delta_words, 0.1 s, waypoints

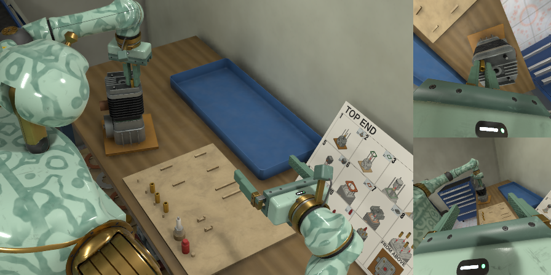R 110 720 770, -44 7 90, 90 9 43, 110. L -215 885 1319, -1 100 0, -95 -1 30, 13. Base. Camera 1109, 0 64 77, 100 1 0

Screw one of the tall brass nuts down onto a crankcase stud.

R up 1 tipaway 0 L near 1 tipaway 0 open 11 B500500500
